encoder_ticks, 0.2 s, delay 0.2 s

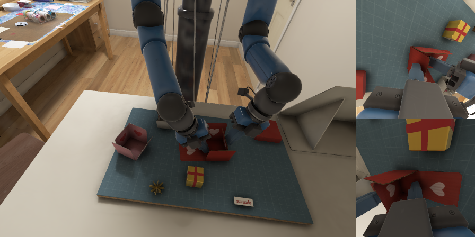R joints -24 24 52 34 -71 4, 499 94 34, -9 53 -84, 14 -83 -54, 0. L joints 3 6 90 19 -94 8, 485 167 81, 5 -32 -95, 16 -93 32, 0. Torso joints 788. Base. Camera 849 11 537, -68 -3 -73, -12 99 6
1780,2317,2643,2432,1245,2092,0,2085,2118,3070,2261,980,2139,0,788,0,0,2048

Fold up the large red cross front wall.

1789,2304,2679,2428,1221,2098,0,2058,2122,3032,2270,1024,2152,0,788,0,0,2048
